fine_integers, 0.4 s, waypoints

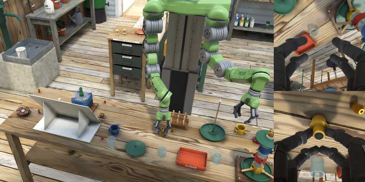R 451 -15 54, 20 5 -98, -26 96 0, 17, tips 18 -17 145, 18 16 146, -18 6 142, -18 -7 142. L 488 422 310, 17 -12 -98, 58 81 0, 44, tips 18 30 146, 18 -30 147, -18 -29 146, -18 30 147. Base. Camera 1712 160 1270, -78 -22 -58, -28 96 1
45119,-1541,5433,-3888,29123,418,1695,1805,-1685,14533,1842,1611,14569,-1842,616,14180,-1842,-746,14203,48820,42205,31048,9021,28024,-942,4356,1844,3000,14626,1842,-2956,14666,-1843,-2945,14631,-1842,2972,14668,0,0,0

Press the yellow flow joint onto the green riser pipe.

45170,-1451,7823,-3887,29180,356,0,1804,1852,12287,1842,-3258,10883,-1842,-3192,11017,-1842,3158,11023,48835,42208,31042,9023,28027,-939,4384,1844,3037,14624,1842,-2985,14621,-1842,-2934,14638,-1842,2864,14604,5,15,8
